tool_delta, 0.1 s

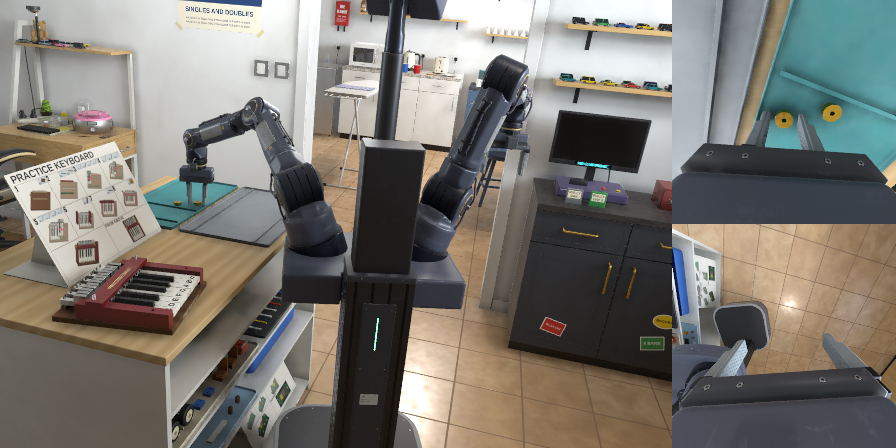R 549 436 1720, 0 100 0, 100 0 5, 110. L -437 673 1909, 0 100 0, -100 0 0, 39. Base. Camera 1544, 3 35 93, 100 -8 0

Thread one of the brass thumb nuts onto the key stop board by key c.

L500500500500499500461 B500500500
